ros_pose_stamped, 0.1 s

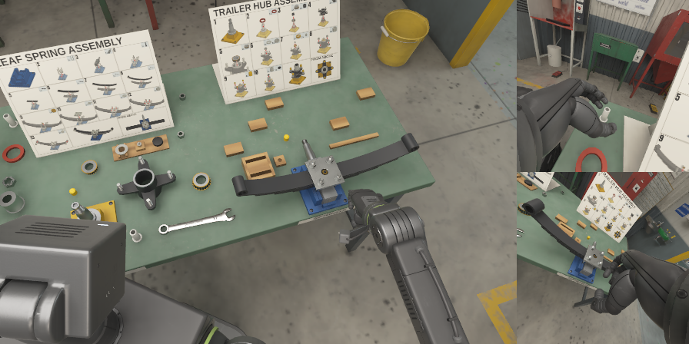R 452 -306 232, 0 1 -100, 90 43 0, 13, tips 14 21 90, 14 58 92, 6 36 62, -8 34 55, -18 33 50. L 381 713 114, 78 -25 -57, -30 -95 0, 36, tips 13 -15 104, 20 -63 106, 5 -63 105, -8 -34 56, -18 -33 50. Base. Camera 78 -211 988, 46 16 -88, 38 -92 3
right_pose: {position: {x: 0.4522, y: -0.3062, z: 0.2319}, orientation: {x: -0.536, y: -0.844, z: -0.002, w: 0.002}}
right_gripper: {position: 0.0134}
right_thumb: {thumb_x: 0.0137, thumb_y: 0.0212, thumb_z: 0.0902}
right_index: {index_x: 0.0141, index_y: 0.0581, index_z: 0.0917}
right_middle: {middle_x: 0.0056, middle_y: 0.0363, middle_z: 0.0618}
right_ring: {ring_x: -0.0084, ring_y: 0.0342, ring_z: 0.0553}
right_little: {little_x: -0.0182, little_y: 0.0328, little_z: 0.0499}
left_pose: {position: {x: 0.3806, y: 0.7133, z: 0.1143}, orientation: {x: 0.876, y: -0.134, z: 0.457, w: 0.072}}
left_gripper: {position: 0.0359}
left_thumb: {thumb_x: 0.0126, thumb_y: -0.0148, thumb_z: 0.1044}
left_index: {index_x: 0.0198, index_y: -0.0634, index_z: 0.1055}
left_middle: {middle_x: 0.0050, middle_y: -0.0632, middle_z: 0.1053}
left_ring: {ring_x: -0.0082, ring_y: -0.0336, ring_z: 0.0555}
left_little: {little_x: -0.0180, little_y: -0.0329, little_z: 0.0500}
base: {forward: 0.0000, left: 0.0000, turn_left: 0.000}

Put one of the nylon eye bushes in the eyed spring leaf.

right_pose: {position: {x: 0.4523, y: -0.3061, z: 0.2318}, orientation: {x: -0.535, y: -0.845, z: -0.002, w: 0.003}}
right_thumb: {thumb_x: 0.0138, thumb_y: 0.0211, thumb_z: 0.0902}
right_index: {index_x: 0.0140, index_y: 0.0583, index_z: 0.0914}
right_middle: {middle_x: 0.0056, middle_y: 0.0362, middle_z: 0.0611}
right_ring: {ring_x: -0.0085, ring_y: 0.0342, ring_z: 0.0555}
right_little: {little_x: -0.0179, little_y: 0.0329, little_z: 0.0499}
left_pose: {position: {x: 0.4159, y: 0.7437, z: 0.0716}, orientation: {x: 0.877, y: -0.132, z: 0.456, w: 0.067}}
left_thumb: {thumb_x: 0.0125, thumb_y: -0.0152, thumb_z: 0.1045}
left_middle: {middle_x: 0.0051, middle_y: -0.0638, middle_z: 0.1054}
left_ring: {ring_x: -0.0082, ring_y: -0.0336, ring_z: 0.0549}
left_little: {little_x: -0.0177, little_y: -0.0329, little_z: 0.0507}
